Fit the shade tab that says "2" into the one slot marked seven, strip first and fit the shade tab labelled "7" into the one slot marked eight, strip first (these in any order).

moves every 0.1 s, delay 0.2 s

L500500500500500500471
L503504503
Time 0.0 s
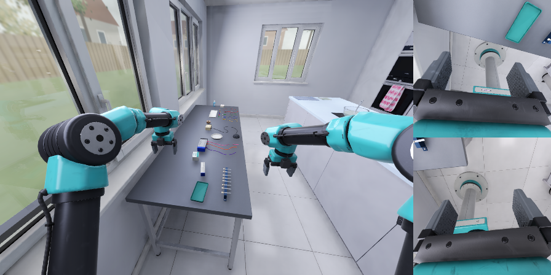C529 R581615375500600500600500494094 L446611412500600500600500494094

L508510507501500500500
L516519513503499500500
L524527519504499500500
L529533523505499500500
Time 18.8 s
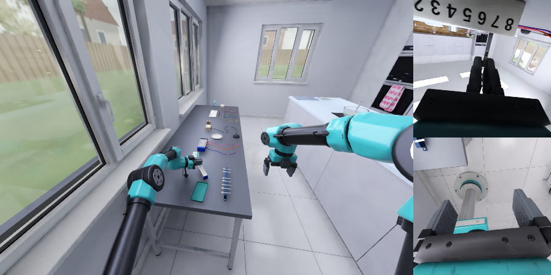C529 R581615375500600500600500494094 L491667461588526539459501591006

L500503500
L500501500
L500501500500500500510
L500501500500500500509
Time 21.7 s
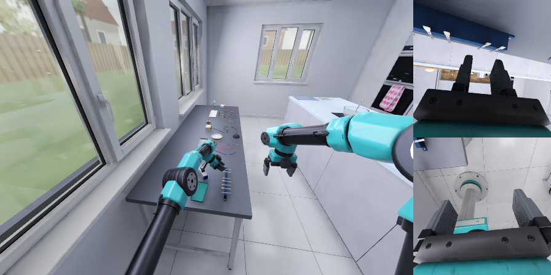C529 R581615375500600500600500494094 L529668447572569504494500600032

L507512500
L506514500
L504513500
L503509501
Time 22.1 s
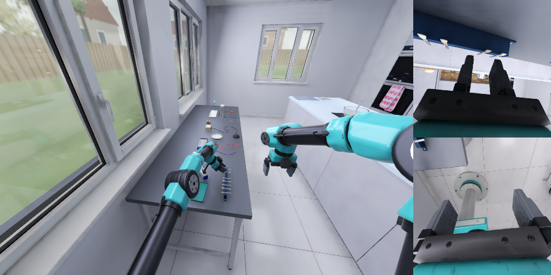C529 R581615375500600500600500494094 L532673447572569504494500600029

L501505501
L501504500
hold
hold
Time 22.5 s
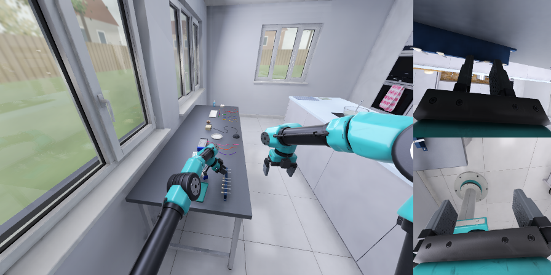C529 R581615375500600500600500494094 L533676447572569504494500600029

L500500500500500500484
hold
hold
hold
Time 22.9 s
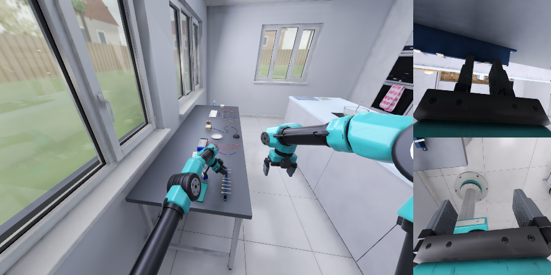C529 R581615375500600500600500494094 L533676447572569504494500600019

hold
hold
L500500499
L500500499500500500487
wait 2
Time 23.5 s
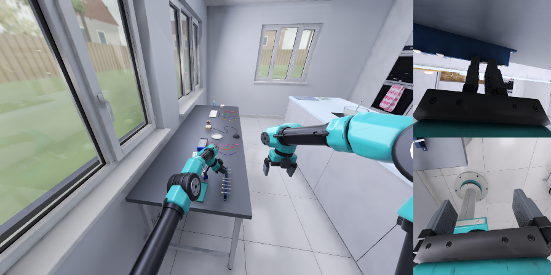C529 R581615375500600500600500494094 L533676447572569504494500600013

hold
L500499500
L500492500
L499484500501501501500
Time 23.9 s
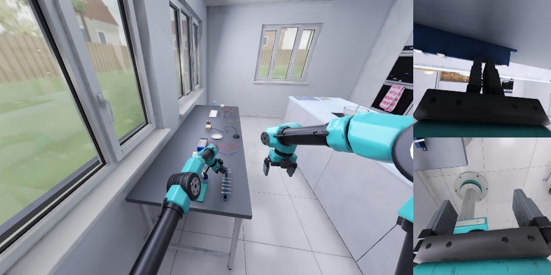C529 R581615375500600500600500494094 L533676447572569504494500600007

L496479501505505502500
L492479502510509502500
L490486503512512502500
L489493503512513503500
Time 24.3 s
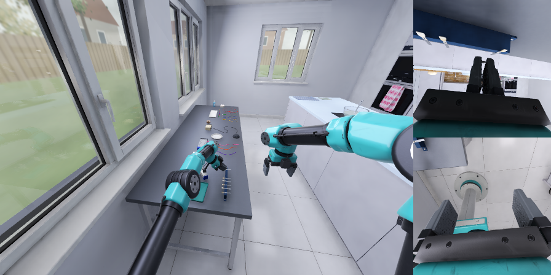C529 R581615375500600500600500494094 L531668447571570505501492600007

L489497503512513503500
L489496503513513503500
L489497503513513503500
L489498503513513503500
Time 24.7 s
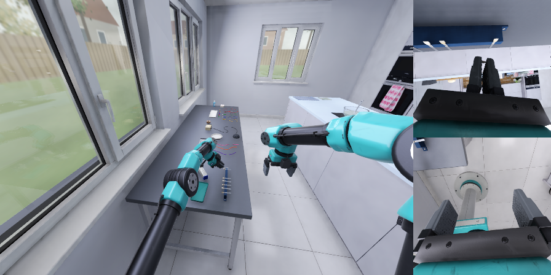C529 R581615375500600500600500494094 L526666449569573504522474594007

L489498503513513504500
L489497503513513504500
L489497504513513503500
L489497504513513503500
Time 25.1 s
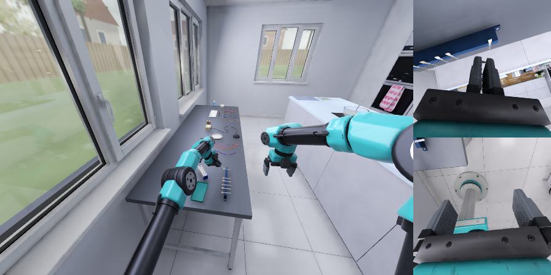C529 R581615375500600500600500494094 L521665450566575506541458581007

L490497503513513503500
L489497503513513503500
L489498503513513503500
L489498504513513503500
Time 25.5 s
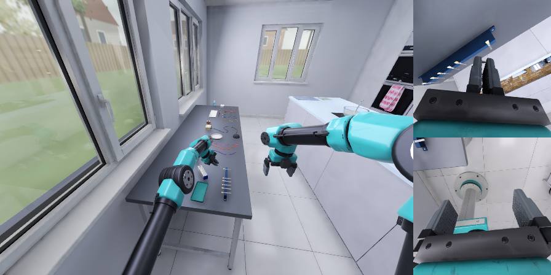C529 R581615375500600500600500494094 L516663452564577508558446561007

L489497504513513504500
L489497504513513504500
L489497504513513503500
L489498503513513503500
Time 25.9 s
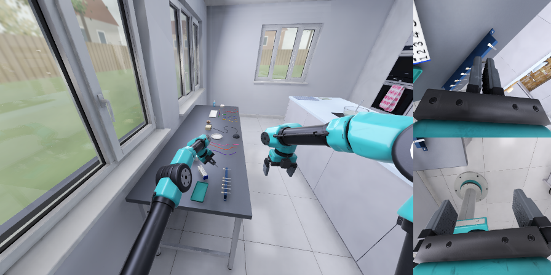C529 R581615375500600500600500494094 L512662453561578511571439536007

L489497503513514503500
L489496504513513503500
L489497504513513503500
L489497503513513503500
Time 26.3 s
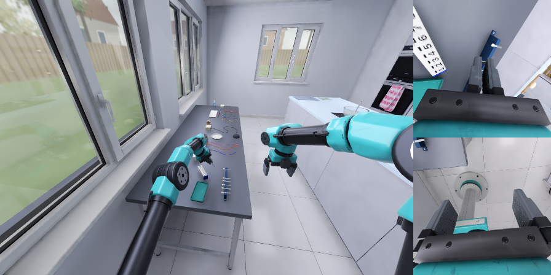C529 R581615375500600500600500494094 L507661455561578514578438508007

L489498503513513503500
L489496504513513503500
L490497504513513504500
L490497504513513504500
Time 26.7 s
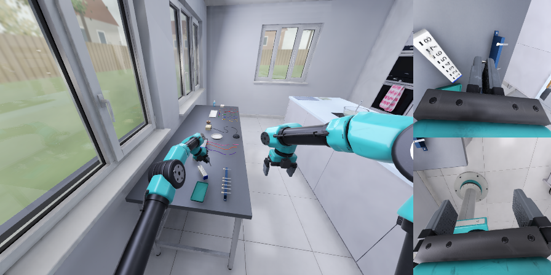C529 R581615375500600500600500494094 L502660457560578518580443479007

L489497503513513503500
L489497503513513503500
L489497504513513503500
L490497504513513503500
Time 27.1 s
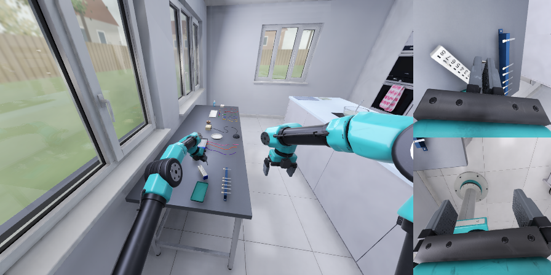C529 R581615375500600500600500494094 L497658458560577521575454453007

L490496504513513503500
L490496503513513503500
L489497503512513503500
L489498503513513503500
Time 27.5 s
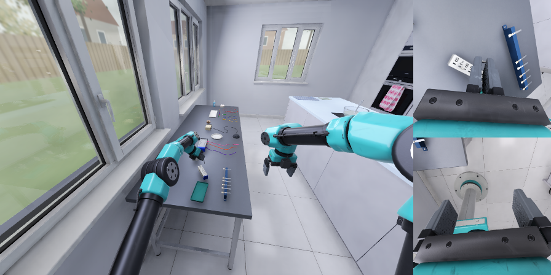C529 R581615375500600500600500494094 L493657460561575524565470431007

L489499504513513503500
L490500504513513503500
L490506503513513503500
L491513503512511503500
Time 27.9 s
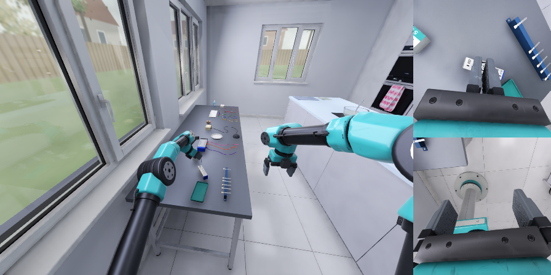C529 R581615375500600500600500494094 L488656461563573526550488415007

L494518502507507502500
L498519501
L500514500
L500509500
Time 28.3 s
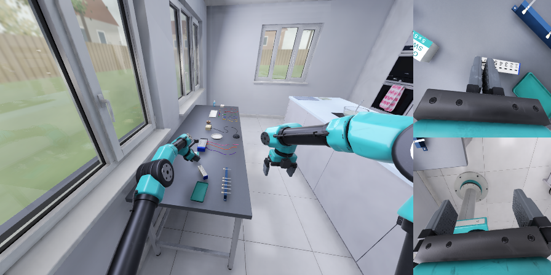C529 R581615375500600500600500494094 L485663462564572528540499409007

L500505500
hold
hold
L500500500499500499500
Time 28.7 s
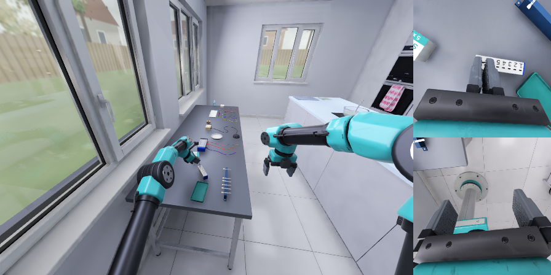C529 R581615375500600500600500494094 L485666462563572528541499409007

L500502499498500499500
L499504500
L500504500
L500504500
L500504500
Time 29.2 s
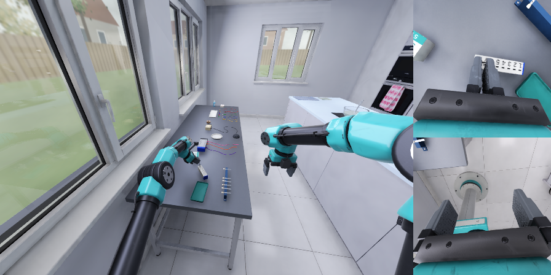C529 R581615375500600500600500494094 L485667462564572526541497409007

L500504500
L500504500
hold
hold
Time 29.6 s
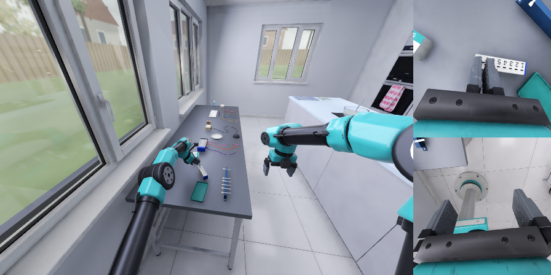C529 R581615375500600500600500494094 L485668462564572526541497409007

hold
L500503500
L500506500
L500506500
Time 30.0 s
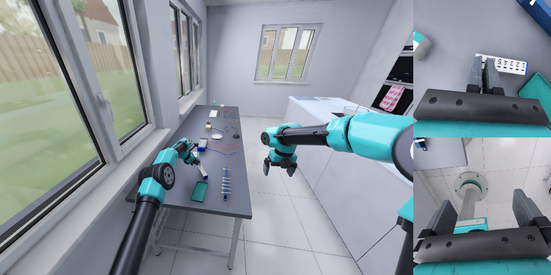C529 R581615375500600500600500494094 L485669462564572526541497409007

L500504500
hold
L500501500500500500510
L500500500500500500509
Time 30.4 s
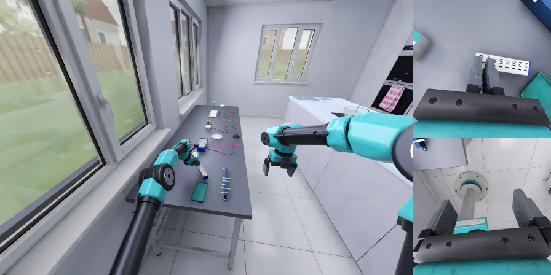C529 R581615375500600500600500494094 L485671462564572526541497409007

hold
hold
hold
hold
